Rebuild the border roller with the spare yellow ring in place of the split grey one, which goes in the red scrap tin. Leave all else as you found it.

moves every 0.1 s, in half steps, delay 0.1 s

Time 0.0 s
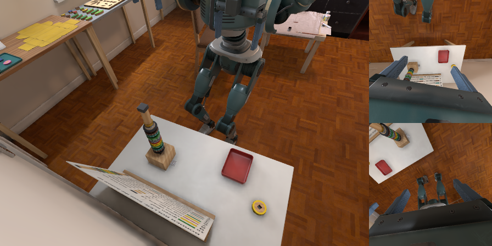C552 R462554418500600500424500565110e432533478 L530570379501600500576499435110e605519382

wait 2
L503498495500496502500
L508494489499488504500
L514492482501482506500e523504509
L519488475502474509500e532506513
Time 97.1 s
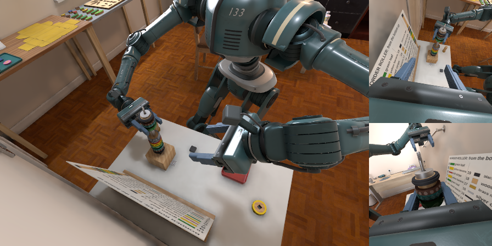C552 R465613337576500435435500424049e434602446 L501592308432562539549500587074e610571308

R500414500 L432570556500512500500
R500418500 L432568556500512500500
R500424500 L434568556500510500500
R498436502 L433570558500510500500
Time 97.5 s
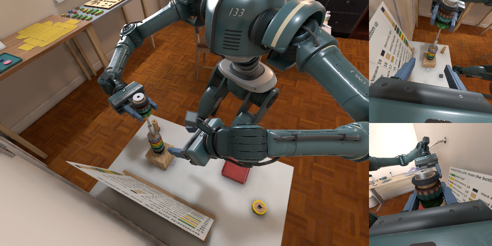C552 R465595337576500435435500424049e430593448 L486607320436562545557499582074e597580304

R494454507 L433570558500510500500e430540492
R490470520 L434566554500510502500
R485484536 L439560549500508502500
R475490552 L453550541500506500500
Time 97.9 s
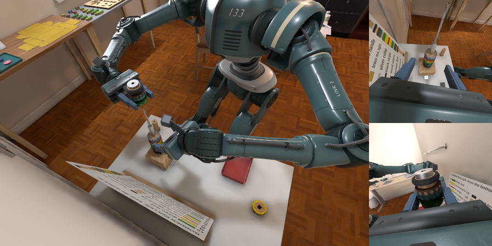C552 R464586340576500435435500424049e428587450 L472622332439562550563500577074e582590302

R468494567 L470534529500504500500
R465494574 L483516515
R464494578 L493506507
R464494578 L498502502500500500500
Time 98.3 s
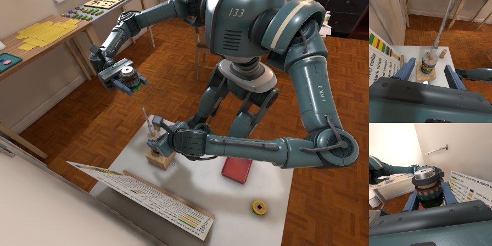C552 R457584354575500434434500425049e426586463 L466628337440562551565500576074e574595303

R464494576
R468494569
R472494558
R481496543
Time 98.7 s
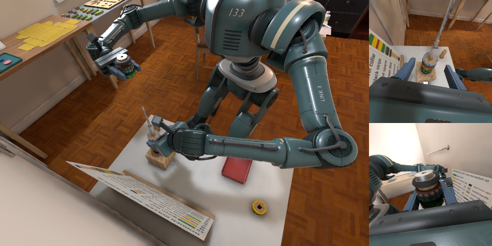C552 R450583370575500434434500425048e427585477 L466628337440562552565500576074e573595303

R486498528
R493498515
hold
hold
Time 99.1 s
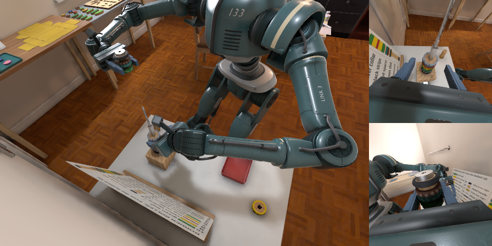C552 R447583375576500435435499424048e427584483 L466628337440562552565500576074e573595303

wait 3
L493506507
L485516513
L475526523
L470532529
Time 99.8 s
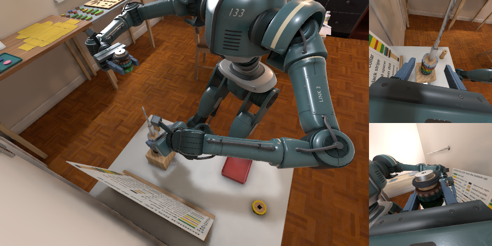C552 R447583375576500435435499424048e427584483 L464630338440561552565500576074e572596303

L473530525
L480522518
R500500500 L490510510
hold
